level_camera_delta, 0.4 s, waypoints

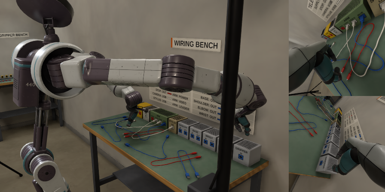R 487 534 1234, 36 92 14, -36 0 93, 14, tips 21 34 153, 23 83 155, 8 54 93. L -112 660 1663, -35 93 8, -17 2 -99, 14, tips 24 -34 134, 26 -83 135, 8 -54 93. Base. Camera 739, 0 27 96, 100 2 0

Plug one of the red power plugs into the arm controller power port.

R500499500500500500501t500500500i500500500m500500500 L471508512501451493499t500500500i500500500m500500500 B500500500
